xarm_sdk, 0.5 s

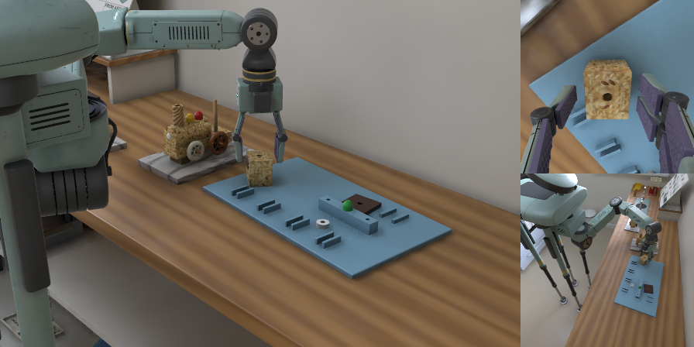R 667 99 73, 0 0 -100, 86 -51 0, 66. Base. Camera -169 -967 632, 56 72 -41, 79 -62 1
arm.set_servo_cartesian([667.0, 99.0, 72.8, 179.9, 0.0, 59.1])
arm.set_gripper_position(465)
base.move(0.0, 0.0, 0.0)

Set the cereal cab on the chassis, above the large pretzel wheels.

arm.set_servo_cartesian([666.9, 99.1, 60.8, 179.9, 0.0, 59.1])
